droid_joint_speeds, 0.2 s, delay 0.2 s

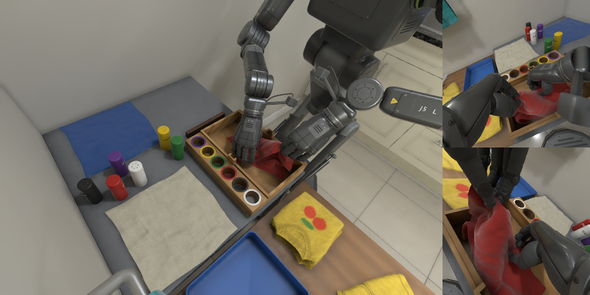R joints 32 5 -60 83 24 -58 26, 408 126 26, -11 14 -98, 79 61 0, 18, tips 15 31 124, 21 64 125, 4 65 125, -13 61 121, -28 63 109. L joints 50 66 -84 132 24 -59 97, 357 193 124, -1 -31 -95, -98 -17 7, 0, tips 15 -47 121, 17 -59 126, 4 -54 124, -12 -51 122, -28 -53 109. Torso joints 397. Base. Camera 755 425 608, -37 -50 -78, -86 50 8

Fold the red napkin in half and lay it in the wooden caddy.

[0.00, -0.01, 0.00, 0.00, -0.01, 0.00, 0.01, 0.95, 0.005, 0.049, -0.015, 0.000, -0.020, -0.005, 0.000, -0.016, -0.001, 0.000, -0.010, -0.004, -0.004, -0.009, 0.000, 0.00, 0.00, 0.00, 0.00, 0.00, 0.00, 0.00, 1.00, 0.000, 0.000, 0.000, 0.000, 0.000, 0.000, 0.000, 0.000, 0.000, 0.000, 0.000, 0.000, 0.000, 0.000, 0.000, 0.000, 0.000, 0.000, 0.00]
